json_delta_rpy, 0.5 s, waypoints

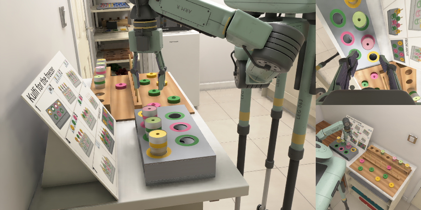R 642 -5 1043, 0 1 -100, 75 -66 -1, 60. Base. Camera 1024 704 1296, -46 -80 -37, -86 51 -4

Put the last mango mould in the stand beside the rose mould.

{"arm": {"position": {"x": -0.1, "y": -1.0, "z": 0.1}, "rotation": {"roll": 0.1, "pitch": 0.0, "yaw": 0.0}}, "base": {"forward": -36.4, "left": -81.0, "turn_left": 2.2}}
